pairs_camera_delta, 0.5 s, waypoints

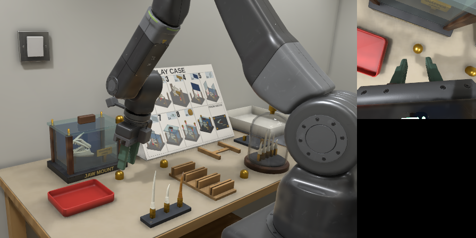R -140 116 958, -24 91 35, 42 -22 88, 37. Base. Camera 436, 4 -96 -27

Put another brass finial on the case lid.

position x=-7 y=-3 z=+9 rotation rx=+2.4 ry=-2.4 rz=+2.9
